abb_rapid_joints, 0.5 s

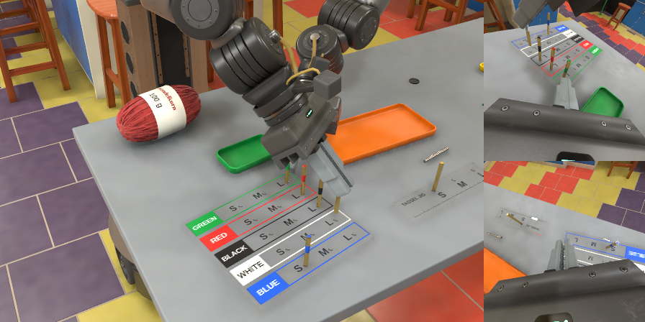R joints 93 14 -115 62 -30 1 -70, 779 -79 79, 55 38 -74, 58 -82 0, 5. L joints 82 11 -118 84 0 -26 -80, 655 -78 27, 60 -64 -49, -73 -68 0, 0. Torso joints 716. Camera 1177 -438 525, -70 37 -62, 47 88 -1
T_ROB_R: MoveAbsJ [93.4,13.8,-115.1,61.8,-29.5,0.9,-69.8], vmax, fine, tool0;
T_ROB_R: g_MoveTo 5.1;
T_ROB_L: MoveAbsJ [82.4,11.1,-118.4,84.4,0.0,-25.8,-80.3], vmax, fine, tool0;
T_ROB_L: g_MoveTo 0.0;
Set_torso [716.1];

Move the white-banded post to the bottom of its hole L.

T_ROB_R: MoveAbsJ [92.3,13.2,-115.6,61.0,-28.5,0.7,-69.9], vmax, fine, tool0;
T_ROB_R: g_MoveTo 0.2;
T_ROB_L: MoveAbsJ [82.1,10.8,-118.6,83.7,-0.6,-25.3,-80.0], vmax, fine, tool0;
